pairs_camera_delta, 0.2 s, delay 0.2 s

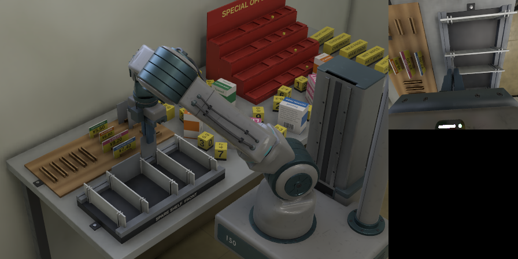R -128 23 1671, 0 81 59, 69 43 -59, 3. Base. Camera 1115, 0 -81 -58

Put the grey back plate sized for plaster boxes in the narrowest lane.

position x=+0 y=+30 z=+22 grip=-3 | base forward=+0 left=+0 turn_left=+0.0
